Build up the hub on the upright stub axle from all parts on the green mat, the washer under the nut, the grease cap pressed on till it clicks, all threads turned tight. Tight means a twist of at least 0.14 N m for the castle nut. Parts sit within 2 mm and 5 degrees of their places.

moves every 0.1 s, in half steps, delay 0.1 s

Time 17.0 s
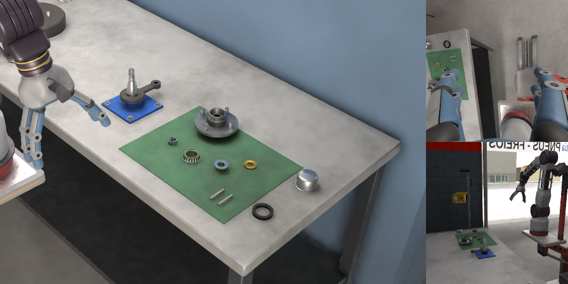C537 R444681481528596496426518435126t518426647i518574647m482574647r482426647e365588548

hold
B500495500
B500482500
B500465500
B500453500
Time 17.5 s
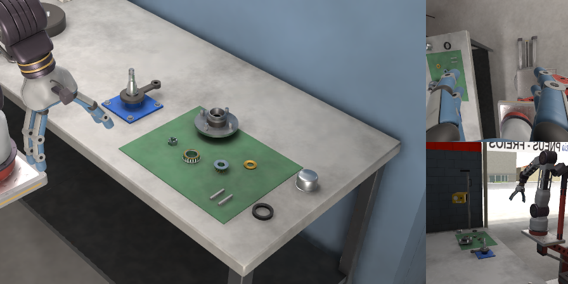C537 R447680478528596495426518435126t518426647i518574647m482574647r482426647e367588546

B500450500
B500456500
B500468500
hold
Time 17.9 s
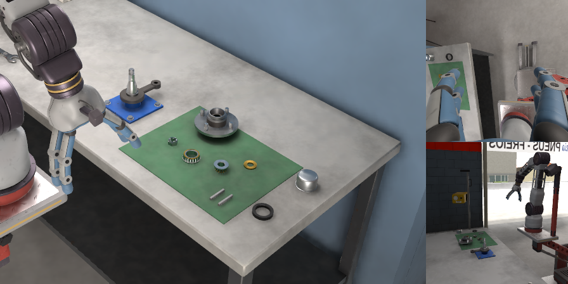C537 R461681464528596496426518435126t518426647i518574647m482574647r482426647e381588532

hold
hold
hold
hold
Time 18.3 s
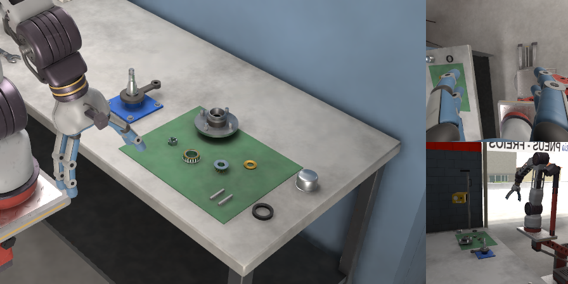C537 R462681463528596496426518435126t518426647i518574647m482574647r482426647e383588530

hold
hold
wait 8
R522510502494492500500t500502500i500499500m500499500r500501500
R548522505488482498500t500505500i500495500m500495500r500505500
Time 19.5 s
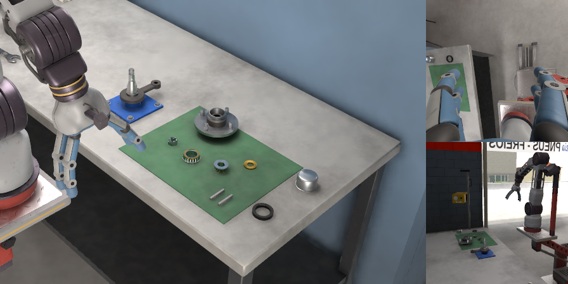C537 R463681463528596495427517433126t518427647i518573647m482573647r482427647e383588529

R576534513482474498500t500508500i500492500m500492500r500508500
R590540519478468494500t500509500i500490500m500490500r500510500
R600544527478466492500t500510500i500490500m500490500r500510500
R600542533478466488500t500508500i500490500m500490500r500510500
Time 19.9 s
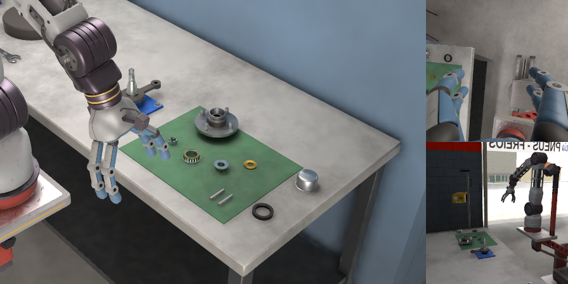C537 R481689467532594488444508418107t518438647i518562647m482562647r482438647e391587520

R598540541480468486500t500506500i500490500m500490500r500510500
R597540545482468484500t500505500i500489500m500489500r500511500
R593540551484470482500t500506500i500489500m500489500r500511500
R591540557486472482500t500507500i500489496m500489496r500511496
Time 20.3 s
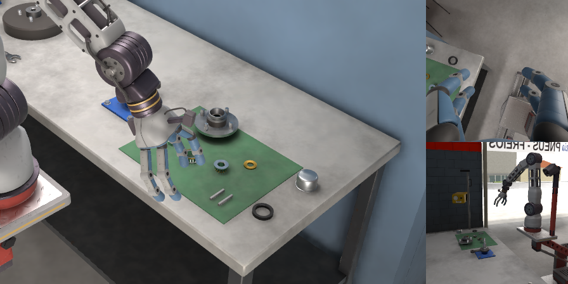C537 R502697475544588483464501407086t518446647i518549647m482549647r482452647e403587513

R585540563490474480500t500508499i500489491m500489491r500511491
R583540567494476478500t500508499i500490488m500490488r500510488
R579540573496480474500t500508495i500496493m500496493r500504493
R577540577496480474500t500509491i500496493m500496493r500504493
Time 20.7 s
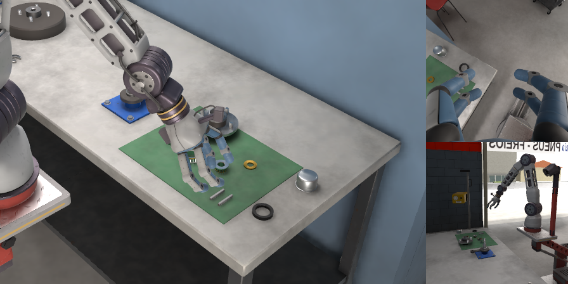C537 R517704487557581486479499402064t518456646i518535637m482535637r482465637e414588512

R571542583498480474500t500509488i500497495m500497495r500503495
R565544587500480474500t500504494
R559548589500482480500t500502496
R553552585502484492500t500502496
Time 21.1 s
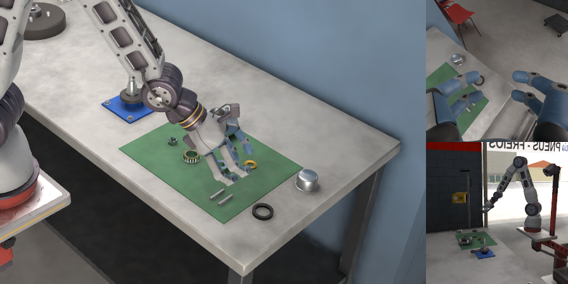C537 R533714506572569495493499400051t518465635i518532631m482532631r482468631e435594514

R545560571502486510500t500503499i500498499m500498499r500502499
R539566554502488526500t500503502i500494498m500494498r500506498
R530564538500492536500t500501499i500501500m500501500r500499500
R524558524500494540500i500502501m500502501
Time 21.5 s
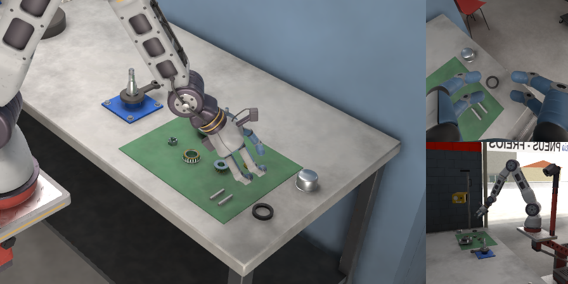C537 R542728519561579501501500400044t518468634i518529630m482529630r482471630e449601517

R518550516498496540500t500500497i500503501m500503501r500497501
R516548510498498540500
R514544508498500540500
R516544504500500540500
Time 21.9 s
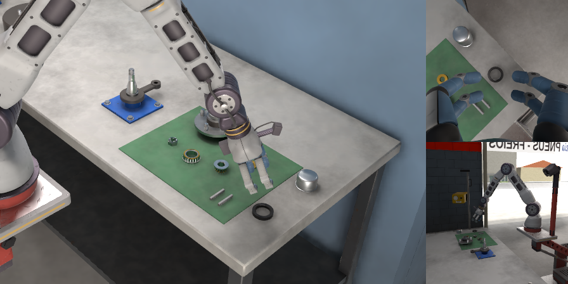C537 R544738521536593501503500400047t518468631i518532631m482532631r482468631e461609519

R516544500500500540500
R516544500498500538500
R514538500498500532500
R512530500498500526500
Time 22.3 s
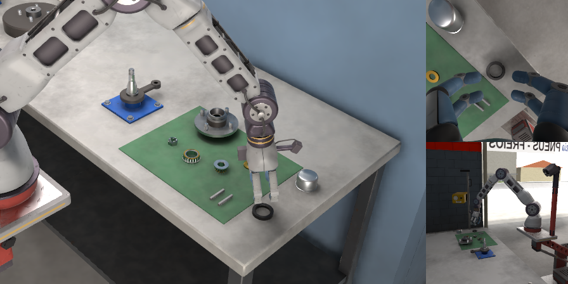C537 R547746521512599500503500400047t518468631i518532631m482532631r482468631e471617519

R508520500500500518500
R504514502500500512500
R502506500
hold
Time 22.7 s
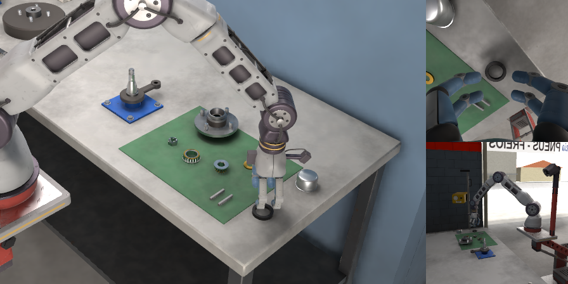C537 R548751521500600500503500400047t518468631i518532631m482532631r482468631e478625519

hold
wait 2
R500524502
R502548504
R502562504
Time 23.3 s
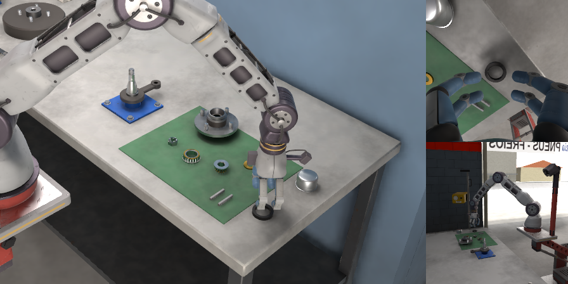C537 R548752521500600500503500400047t518468631i518532631m482532631r482468631e479626519

R500556502t500501500i500498500m500498500r500501500
R500544502t500504500i500495500m500495500r500505500
R500528502i500495500m500495500
R500514500t500504500i500495500m500495500r500505500
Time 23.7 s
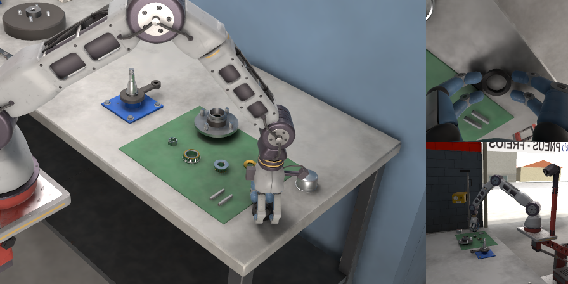C537 R548764522500600500503500400042t518471631i518529631m482529631r482471631e484633520

Rt500505500i500495500m500498500r500505500
Ri500499500m500501500r500500501
Rt500500499i500497499m500496499r500502500
Rt500502498i500493497m500491497r500506498
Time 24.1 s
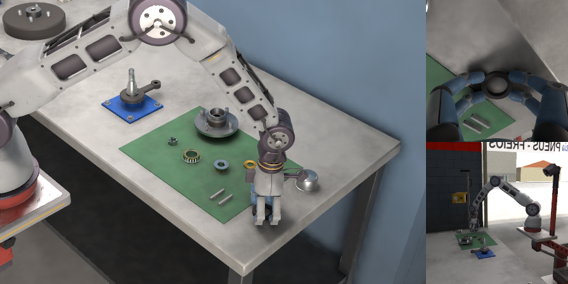C537 R548765522500600500503500400036t518474631i518526631m482528631r482473630e484633520

Rt500505497i500489495m500487495r500511497
Rm500489496r500511497
hold
hold
R500492498t500506497
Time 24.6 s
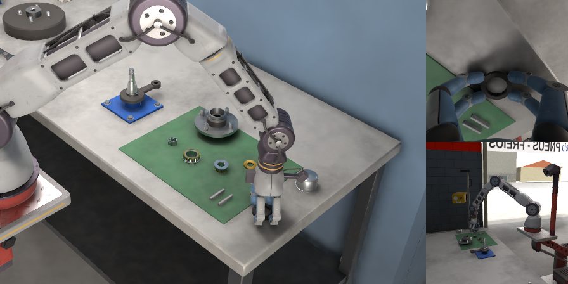C537 R548765522500600501503501400036t519473631i518525630m482526630r482473630e484633520

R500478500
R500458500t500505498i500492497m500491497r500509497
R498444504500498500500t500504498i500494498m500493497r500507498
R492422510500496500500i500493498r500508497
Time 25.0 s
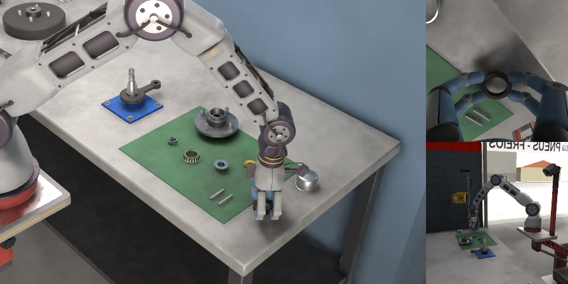C537 R548757522500600500504500400036t519473631i518525630m482526631r482473630e481629520

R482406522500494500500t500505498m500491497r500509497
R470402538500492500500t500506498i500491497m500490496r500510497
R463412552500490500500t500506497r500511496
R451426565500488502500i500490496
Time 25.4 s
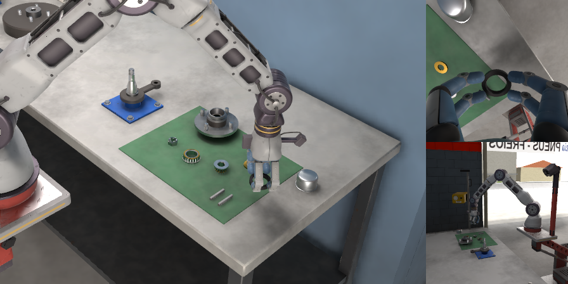C537 R542738529501600500509500400025t519478629i518519628m482519628r482480628e470616523

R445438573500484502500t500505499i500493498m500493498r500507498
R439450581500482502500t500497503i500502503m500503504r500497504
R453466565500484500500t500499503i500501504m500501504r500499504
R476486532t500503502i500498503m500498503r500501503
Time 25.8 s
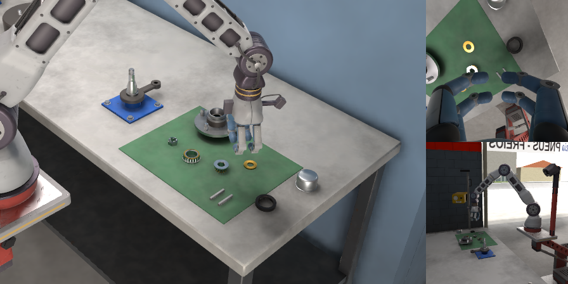C537 R531727545501600500521500402022t519478630i518516630m482517630r482482630e458607529

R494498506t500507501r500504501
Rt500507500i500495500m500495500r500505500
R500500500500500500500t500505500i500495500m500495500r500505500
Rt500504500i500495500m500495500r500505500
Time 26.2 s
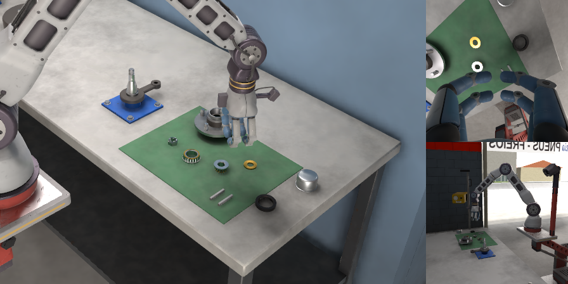C537 R530727545500600500522500402009t519486631i518511631m482512631r482487630e457607530

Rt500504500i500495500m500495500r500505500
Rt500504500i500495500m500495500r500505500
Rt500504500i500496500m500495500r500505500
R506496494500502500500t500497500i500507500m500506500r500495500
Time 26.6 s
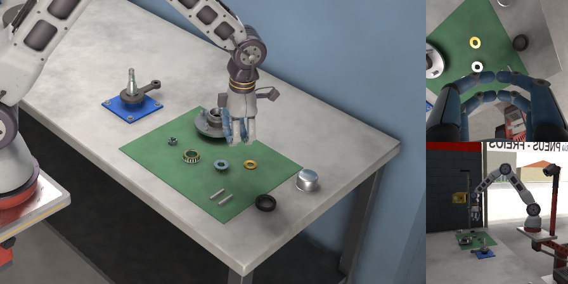C537 R530727545500600500522500402000t519491631i518506631m482506631r482492631e457607530

R520484484500504500500t500492500i500511500m500511500r500491500
R540484470500508500500t500489501i500513500m500513500r500488500
R561500453500512500500t500489500i500512500m500513500r500488500
R571528443500514500500t500489500i500512500m500512500r500488500
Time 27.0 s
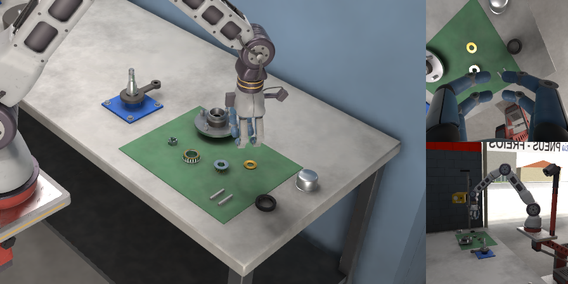C537 R538725539500600500516500401023t519480632i518519631m482519631r482481631e461609527

R567554445500512500500t500489499i500512500m500512500r500488500
R552576457500510500500t500491500i500510500m500509500r500491500
R534592472500506500500i500506500
R518590486
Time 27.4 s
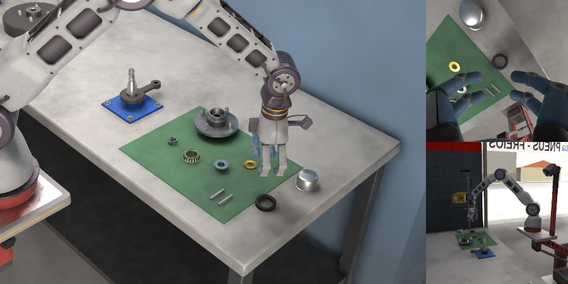C537 R549740530500600500509500400047t519468631i518531631m482531631r482469631e474621523

R510574494500502498500
R504550498
R500530498
R500516500
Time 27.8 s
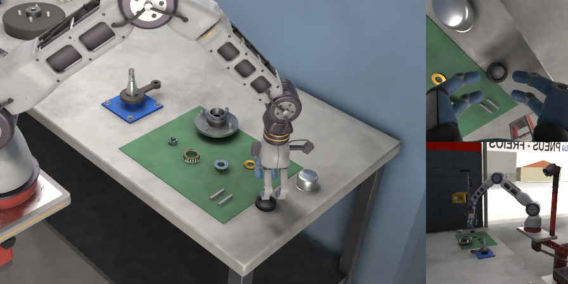C537 R550751529500600500508500400049t519467631i518532631m482532631r482468631e480627523

R500508500
hold
hold
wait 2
R500520500504500504500
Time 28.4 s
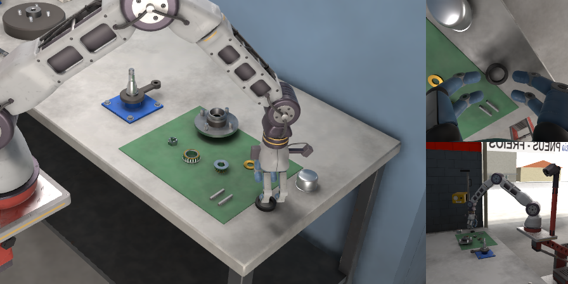C537 R550752529500600500508500400049t519467631i518532631m482532631r482468631e480628523

R500540500506500508500
R500554500506500506500
R498548500504500502500t500502500i500498500m500499500r500502500
R500538500t500505500i500495500m500495500r500505500
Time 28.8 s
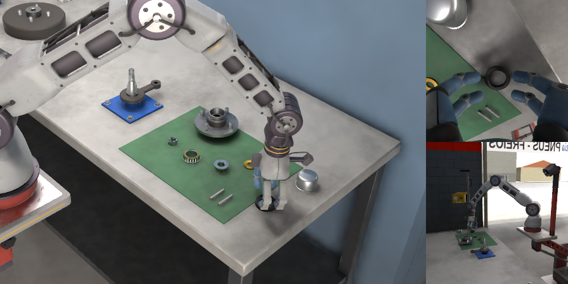C537 R550761530497600504508504400049t519467631i518532631m482532631r482468631e485634523

R500524500r500505500
R500512500i500495500m500495500r500505500
Rt500505499i500495500m500494500r500505500
Rt500505499i500495500m500500499r500501500
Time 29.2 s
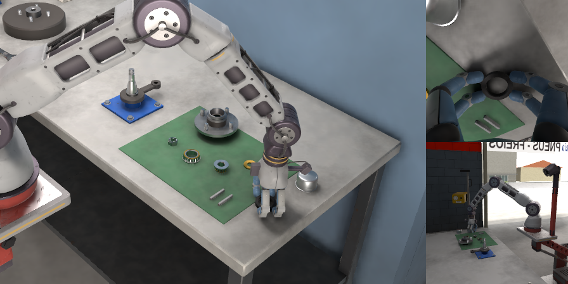C537 R550764530497600504508504400038t519472631i518527630m482527631r482472631e486636523

Rt500499499i500499500m500499499
Rt500501499i500496499m500494498r500505499
Rt500504498i500492497m500490496r500509497
Rt500507497i500490496m500488495r500512496
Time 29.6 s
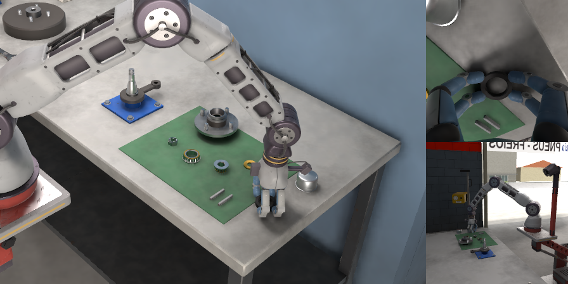C537 R550765530497600504508504400036t519473631i518525630m482525631r482472630e486636523

Rm500490496
Rm500491497
hold
R500500500
R498490500500500498500
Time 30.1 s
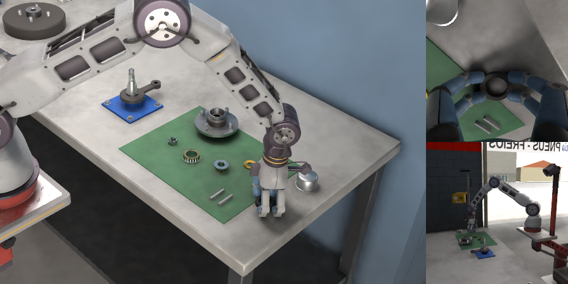C537 R550765530497600504508504400034t519474630i518524630m482524630r482473630e486636523

R498478500502500494500
R500460500
R498448502500500498500
R492426508498498500500
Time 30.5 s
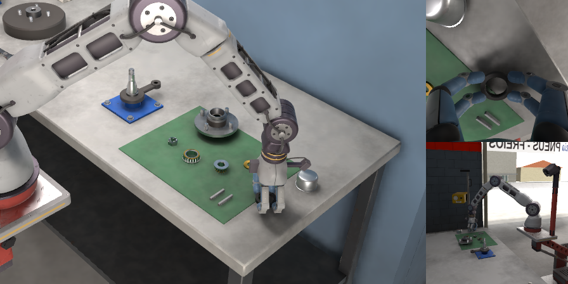C537 R550761530500600505508505400034t519474630i518525630m482524630r482474630e483632522

R484410518498496500500
R472404534498492500500
R461412548496490500500
R451424561496486500500
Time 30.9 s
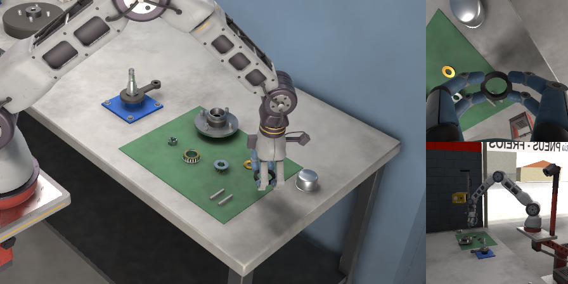C537 R546741535500600503512503401034t519474630i518525630m482524630r482474630e471618526

R445436569496484500500
R439448575498484500500
R435458579498482502500
R433466581498480502500
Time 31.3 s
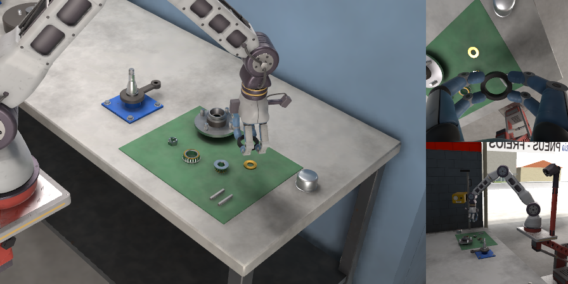C537 R536730547501600501522501402034t519474630i518525630m482524630r482474630e462611531

R431474583498480500500
R431478583500480500500
R431484583502478502500
R431488583502476502500
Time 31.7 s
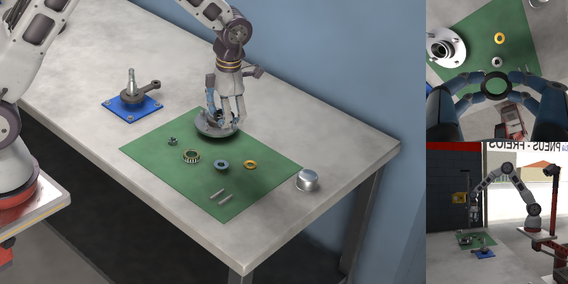C537 R520723566501600500538500407034t519474630i518525630m482524630r482474630e449603539

R429492585500476500500
R429494585500476500500
R429496585500476502500
R431498585502476502500
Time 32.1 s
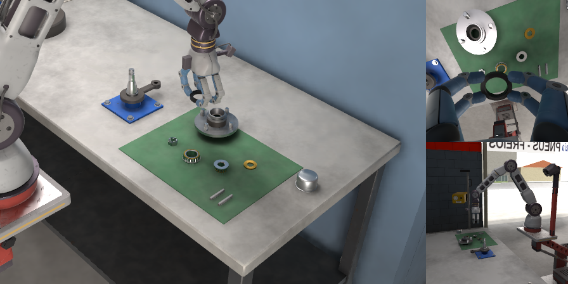C537 R505722584501600500553499415034t519474630i518525630m482524630r482474630e441601546

R429498585502476500500
R429500583500474500500i500490495
R429500585500474502500
R431500585500476502500
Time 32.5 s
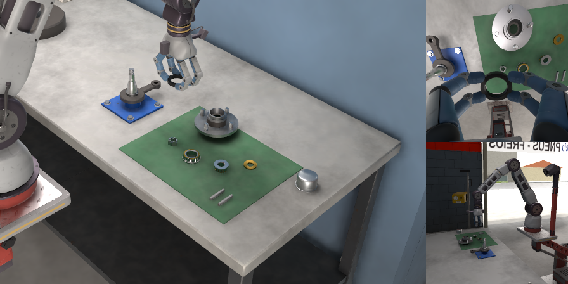C537 R490722602501600500568499426034t519474630i518525630m482524630r482474630e435601553

R431498585502476500500
R429500585502476500500
R429500583502476502500
R433502581500478502500
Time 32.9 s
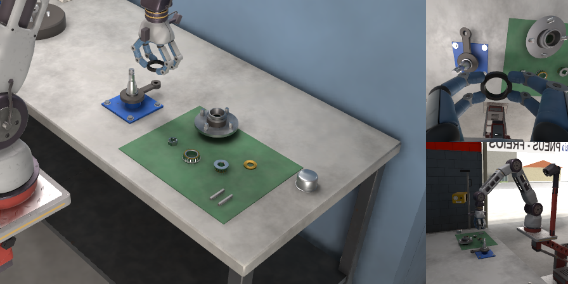C537 R475722620501600500579500439034t519474630i518525630m482524630r482474630e429602561

R437504577500480500500
R449512561500484500500
R464516542502488500500
R482518524
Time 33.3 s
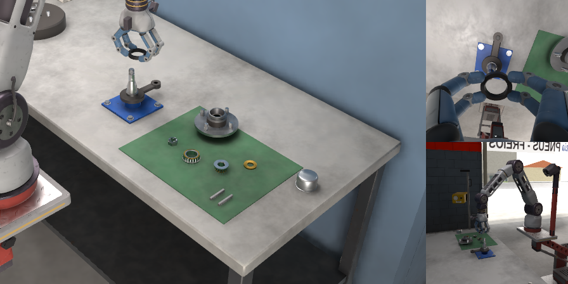C537 R464723633501600499586499450034t519474630i518525630m482524630r482474630e426605568

R492512510
hold
R500502500
R500500500
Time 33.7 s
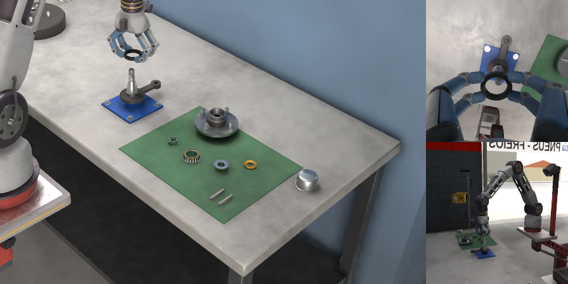C537 R462725636500600500588500452034t519474630i518525630m482524630r482474630e425606570

hold
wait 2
R498512492
R496524484
R496534480
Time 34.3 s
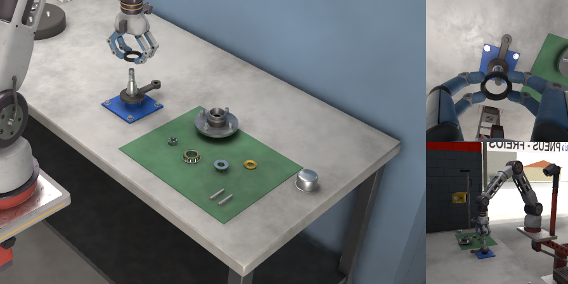C537 R461728635500600500588500452034t519474630i518525630m482524630r482474630e426606570

R496538482
R496550488
R498560494
R500568498
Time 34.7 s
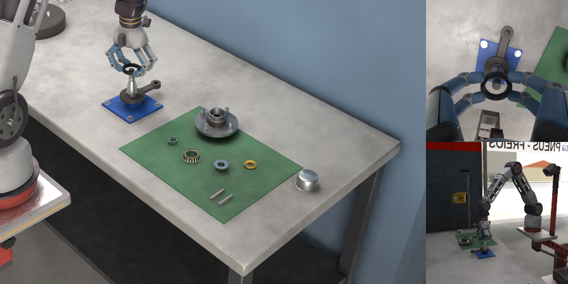C537 R461738632500600500588500452034t519474630i518525630m482524630r482474630e428609574

R500564500
R500552500
R500538500
R500526500500500500500
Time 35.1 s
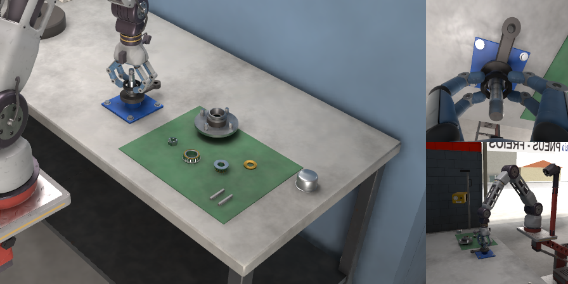C537 R461749632500600500588500452034t519474630i518525630m482524630r482474630e431615579

R498520500
R500516500
R500518500t500504499i500492496m500493498r500508498
R500514498t500501500i500497499m500498500r500503500
